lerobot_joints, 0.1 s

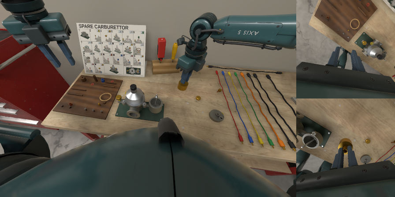R joints 103 26 -106 91 -78 80 16, 486 -98 976, 0 0 -100, 72 -69 0, 13. L joints 117 71 -92 117 107 -107 -108, 365 320 1108, 1 3 -100, 41 -91 -2, 33. Torso joints 396. Base. Head 8 53. Camera 103 11 1316, 60 9 -80, 15 -99 0
{"right_j1.pos": 103.2, "right_j2.pos": 26.3, "right_j3.pos": -105.8, "right_j4.pos": 91.0, "right_j5.pos": -78.2, "right_j6.pos": 80.4, "right_j7.pos": 15.7, "right_grip.pos": 12, "left_j1.pos": 116.9, "left_j2.pos": 70.8, "left_j3.pos": -92.4, "left_j4.pos": 116.6, "left_j5.pos": 107.1, "left_j6.pos": -107.0, "left_j7.pos": -108.0, "left_grip.pos": 30, "t1.pos": 396.5, "forward.pos": 0.0, "left.pos": 0.0, "turn_left.pos": 0.0, "pan.pos": 8.5, "tilt.pos": 52.9}

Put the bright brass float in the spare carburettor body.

{"right_j1.pos": 105.3, "right_j2.pos": 22.4, "right_j3.pos": -103.6, "right_j4.pos": 94.4, "right_j5.pos": -76.1, "right_j6.pos": 81.8, "right_j7.pos": 22.8, "right_grip.pos": 8, "left_j1.pos": 116.9, "left_j2.pos": 70.9, "left_j3.pos": -92.4, "left_j4.pos": 116.7, "left_j5.pos": 107.1, "left_j6.pos": -107.0, "left_j7.pos": -108.0, "left_grip.pos": 30, "t1.pos": 396.5, "forward.pos": 0.0, "left.pos": -0.1, "turn_left.pos": 0.0, "pan.pos": 8.4, "tilt.pos": 52.9}
